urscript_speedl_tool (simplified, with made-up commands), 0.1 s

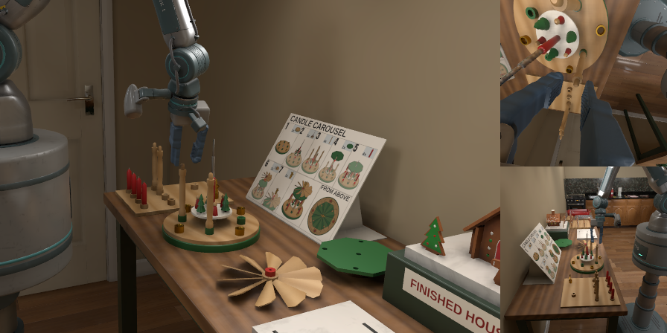R -163 299 1190, -12 95 29, -93 0 -37, 33. Base. Camera 481, 1 25 97, 100 -5 0

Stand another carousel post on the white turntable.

speedl(in_tool([-0.165, -0.001, -0.006, -0.11, 0.20, -0.44]), a=5)
rq_move(161)
set_base([0.000, 0.000, 0.00])
